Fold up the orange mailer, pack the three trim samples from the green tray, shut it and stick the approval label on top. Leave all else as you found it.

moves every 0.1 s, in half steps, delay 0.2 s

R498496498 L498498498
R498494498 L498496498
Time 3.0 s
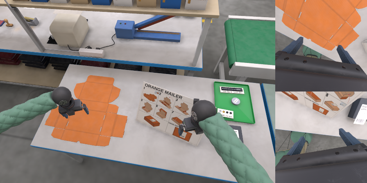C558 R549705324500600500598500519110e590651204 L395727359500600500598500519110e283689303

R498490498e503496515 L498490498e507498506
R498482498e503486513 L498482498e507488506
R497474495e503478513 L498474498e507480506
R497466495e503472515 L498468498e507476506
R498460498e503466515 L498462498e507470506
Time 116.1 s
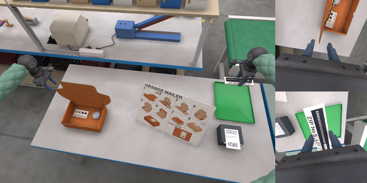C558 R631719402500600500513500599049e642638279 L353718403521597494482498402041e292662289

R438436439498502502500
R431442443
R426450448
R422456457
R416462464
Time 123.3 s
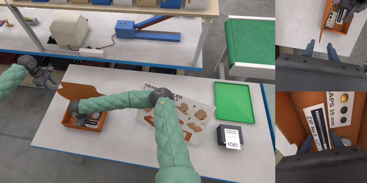C558 R394774365500600496518504598057e516683355 L353719403522597494482498402041e293662289

R504406499500500502497e505458515
R510398500501500504500e517452516
R522402501503500507500e532460512
R549414503502500509500e558468505
R574422507502500509495e582468500
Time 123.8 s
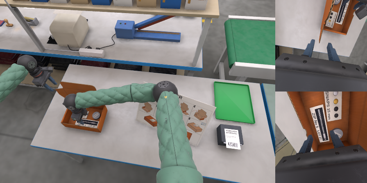C558 R395754366498600497518503598054e520673359 L352719403522597494482498402041e293662289

R582430509500500508500
R584430509500500508500
R584430509503500507500
R584430509503500507496
R579434514502500509500e585470480
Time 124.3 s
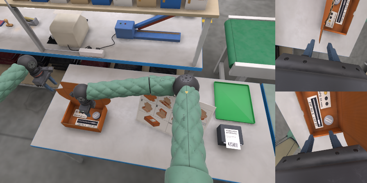C558 R413733368490599499518503598049e544664358 L353718403522597494482498402041e293662289

R575442523502500509497e577474479
R557462546502500509500e553490481
R538484568502500509500e529500488
R522500573501500506500e509504496
R513504560501500504500
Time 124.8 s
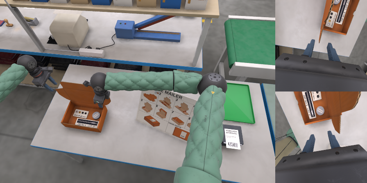C558 R433717375482598502518502598042e567656353 L353718403522597494482498402041e292662289

R506502534
R504498509502500502497
R503496497502500500497
R503496497502500500497
hold
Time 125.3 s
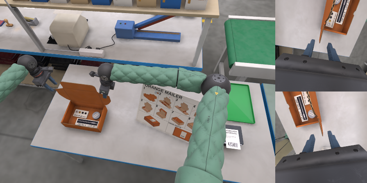C558 R436718388478597502518502598042e570656352 L352719404522597494482498402041e292662289

hold
hold
hold
R501498496
hold
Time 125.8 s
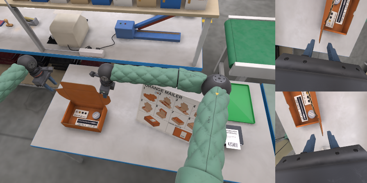C558 R436718388477597503518501598039e570656352 L353719403522597494482498402041e292662289

hold
hold
hold
R500498500 L500496498 B499501499
R499498504 L498496500 B498502498
R497496505 L498496502500498500500 B496503497
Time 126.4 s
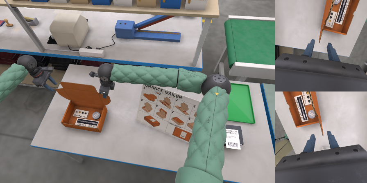C558 R436718388477597503518501598039e570656352 L352719403522597494482498402041e292662289

R497496505500498500500 L496496501 B495503496
R496496507 L496496501500498500500 B495504495
R495496511500498500500 L495496503 B494505495
R493498515500496500500 L492496506500498500500 B492506494
R491498514 L488496506502496500500 B491507492
